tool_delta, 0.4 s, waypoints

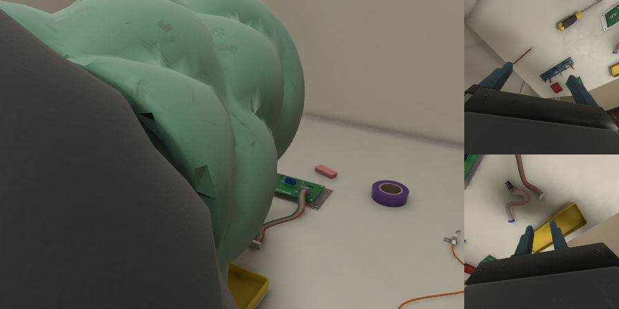R -10 313 533, 0 100 -1, 52 0 -86, 33. L -192 121 996, 0 100 0, 17 0 -99, 110. Camera 431, 0 45 90, 100 1 0

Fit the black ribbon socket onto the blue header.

R532467524500500564500 L500500500500500500500
